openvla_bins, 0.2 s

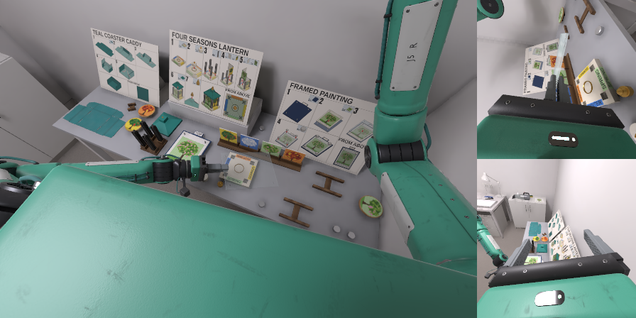R 78 -354 331, -82 -32 48, 43 -89 15, 110. L -50 33 684, 95 -2 30, -25 50 83, 3. Base. Camera 771, 0 -50 -87

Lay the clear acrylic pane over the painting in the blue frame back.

128 128 128 128 128 128 255 97 113 124 129 116 106 1 128 128 128
